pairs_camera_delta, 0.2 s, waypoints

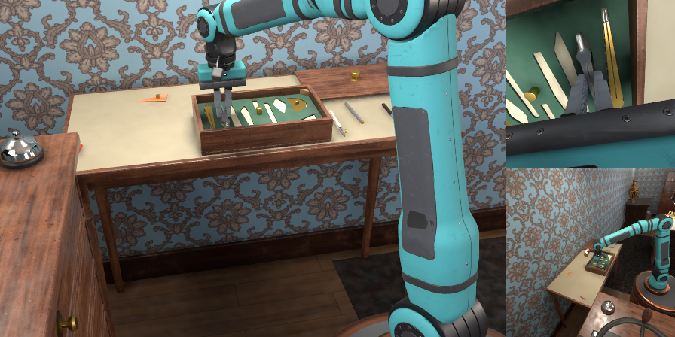R -73 -142 1406, 2 85 53, -98 11 -15, 12. Camera 688, -2 -85 -53

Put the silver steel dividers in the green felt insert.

position x=+0 y=+5 z=+4 rotation rx=+0.0 ry=+0.0 rz=+0.1 grip=-3
